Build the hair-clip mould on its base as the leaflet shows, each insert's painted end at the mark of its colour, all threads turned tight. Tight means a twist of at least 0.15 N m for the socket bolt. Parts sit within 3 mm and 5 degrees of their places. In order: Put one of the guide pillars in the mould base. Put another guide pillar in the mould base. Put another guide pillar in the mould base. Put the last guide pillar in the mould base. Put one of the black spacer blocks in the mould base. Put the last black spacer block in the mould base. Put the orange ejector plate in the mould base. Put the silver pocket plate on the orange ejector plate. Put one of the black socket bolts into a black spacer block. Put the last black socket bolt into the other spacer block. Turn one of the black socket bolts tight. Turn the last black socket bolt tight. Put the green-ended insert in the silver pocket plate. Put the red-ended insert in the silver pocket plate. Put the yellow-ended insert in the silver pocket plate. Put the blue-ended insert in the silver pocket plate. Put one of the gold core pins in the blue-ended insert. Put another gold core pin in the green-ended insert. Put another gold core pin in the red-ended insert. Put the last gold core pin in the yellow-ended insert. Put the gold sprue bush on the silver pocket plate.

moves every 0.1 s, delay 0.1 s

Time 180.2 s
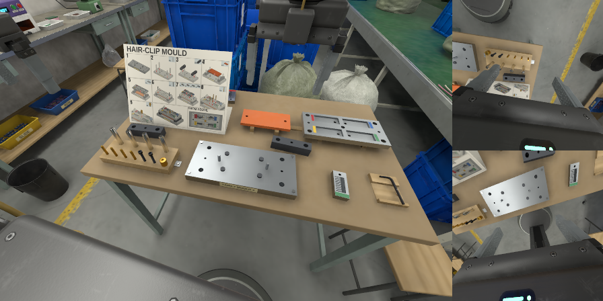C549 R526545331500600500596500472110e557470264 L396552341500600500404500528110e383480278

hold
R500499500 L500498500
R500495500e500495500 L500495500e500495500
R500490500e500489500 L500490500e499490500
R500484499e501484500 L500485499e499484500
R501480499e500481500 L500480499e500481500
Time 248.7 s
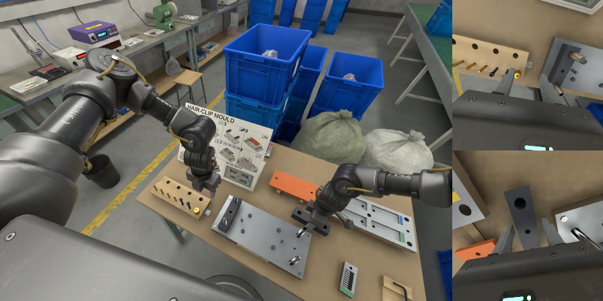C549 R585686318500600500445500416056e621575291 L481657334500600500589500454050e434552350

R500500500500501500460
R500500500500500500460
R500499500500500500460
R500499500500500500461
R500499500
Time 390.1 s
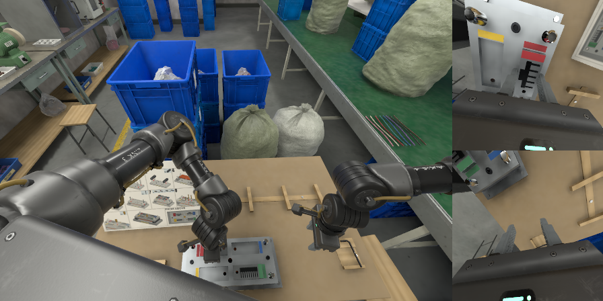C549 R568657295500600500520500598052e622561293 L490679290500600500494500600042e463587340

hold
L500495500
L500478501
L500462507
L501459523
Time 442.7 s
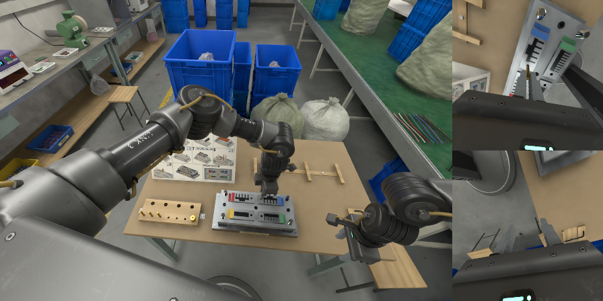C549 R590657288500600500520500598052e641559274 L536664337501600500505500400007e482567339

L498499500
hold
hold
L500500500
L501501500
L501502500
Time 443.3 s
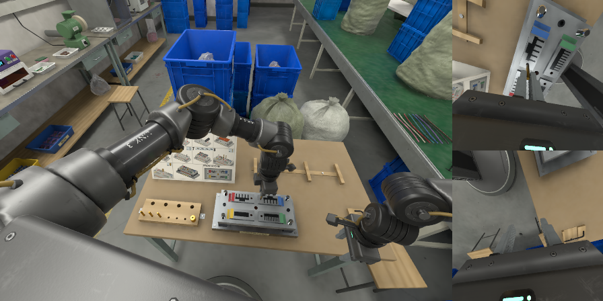C549 R590657288500600500520500598052e641559274 L536664338500600500505500400007e482567339

L500503500
L500504501
L500506501
L500506500
L500506500
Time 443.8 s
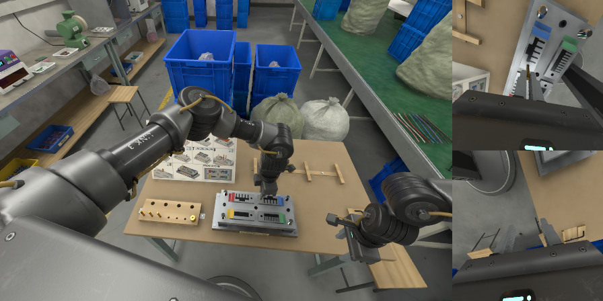C549 R590657288500600500520500598052e641559274 L536666338500600500505500400007e482569338

L500505500
L500506500
L500506500
L500506500
L501505500
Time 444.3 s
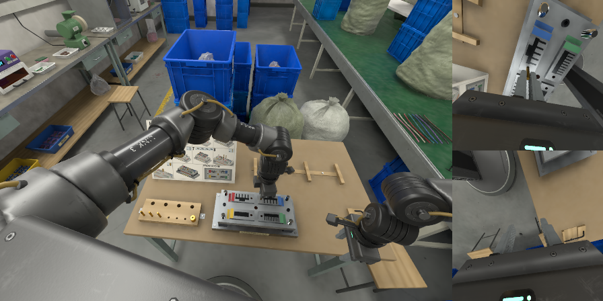C549 R590657288500600500520500598052e641559274 L536669338500600500505500400007e483571338

L501506500
L501506500
L501506500500500500500
L501506500
L501506500
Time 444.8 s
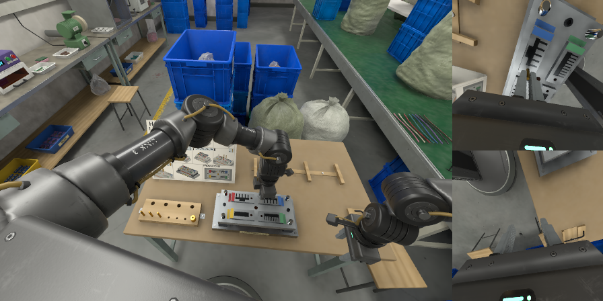C549 R590657288500600500520500598052e641559274 L536672338500600500505500400007e484573337

L501506500
L501505500
L501506500
L501506500
L502506500
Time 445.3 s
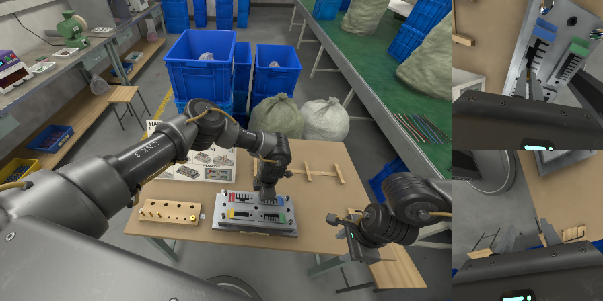C549 R590657288500600500520500598052e642559274 L536675338500600500505500400007e484575336

L502505500
L501499500
hold
hold
L501499500
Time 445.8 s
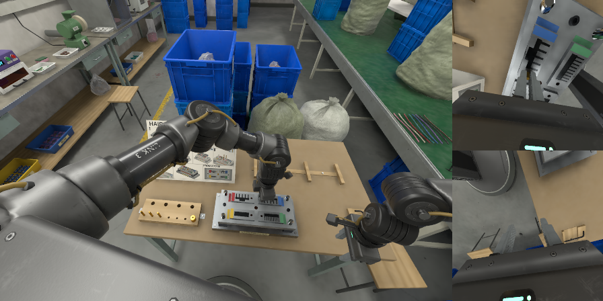C549 R590657288500600500520500598052e642559274 L536676338500600500505500400007e484575335

hold
hold
hold
L502501500
L502503500
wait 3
L500500500500500500500
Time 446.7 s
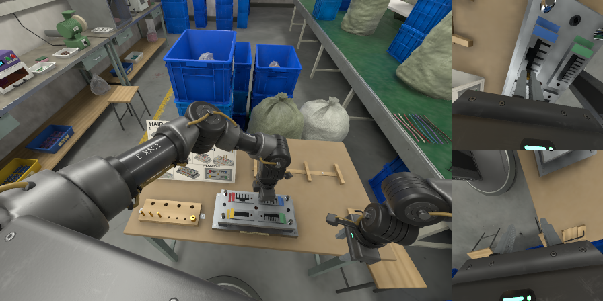C549 R590657288500600500520500598052e642559274 L536677338499600500505500400007e485576335

hold
hold
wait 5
L500500500500500500519
hold
hold
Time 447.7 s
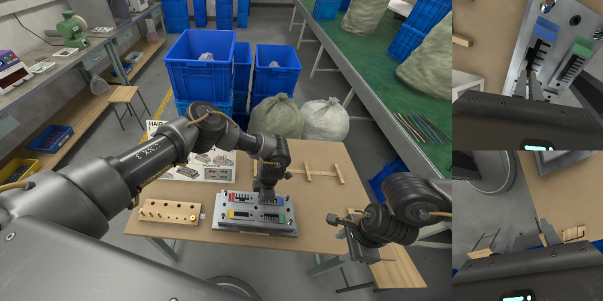C549 R590657288500600500520500598052e641559274 L536677338499600500505500400015e485576335

hold
hold
L500488500
L500471500
L490462499
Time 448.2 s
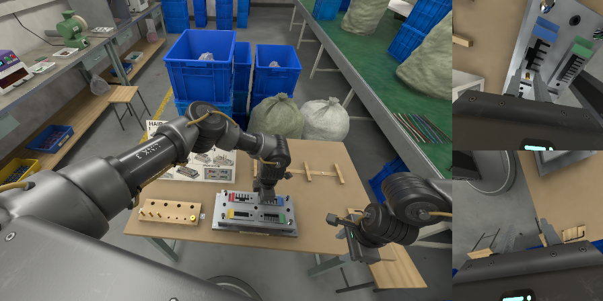C549 R590657288500600500520500598052e641559274 L536674338500600500505500400026e484572337

L475465497
L459478495
L449493495
L445502494
L445505493
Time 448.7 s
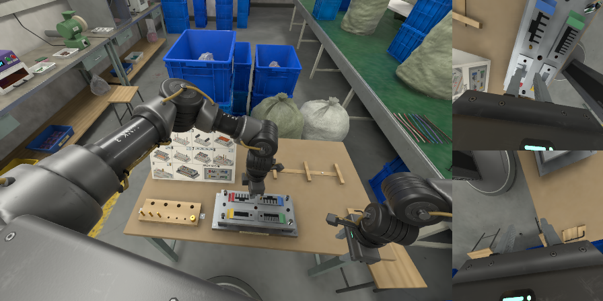C549 R590657288500600500520500598052e641559274 L519662336500600501505501400026e463566346

L446505493
L445504493
L446503493
L446504493
L445505493e449500499
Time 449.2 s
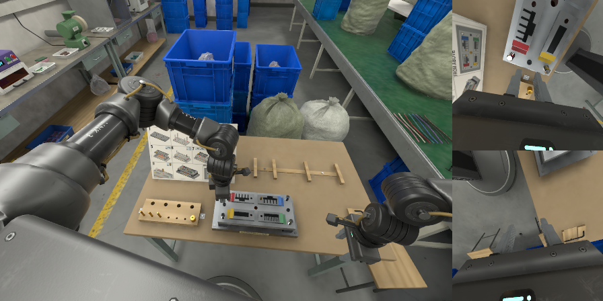C549 R590657288500600500520500598052e641559274 L491664332500600500505500400026e437567349

L445504493e448499496
L446503494e447498493
L446503494e445499489
L445504493e444499485
L446504493e443499481
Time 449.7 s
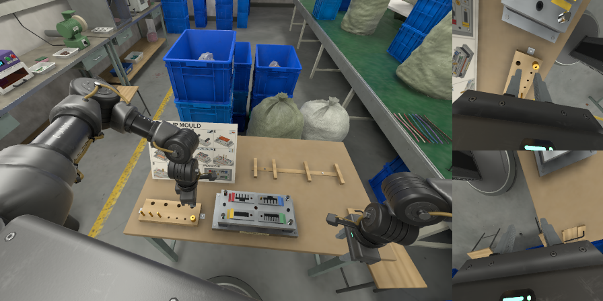C549 R590657288500600500520500598052e641559274 L463666329500600500505500400026e409567344

L446504494e444498477
L446504494e443497472
L449511493e449501470
L455520494e457507470
L468527496e472512478
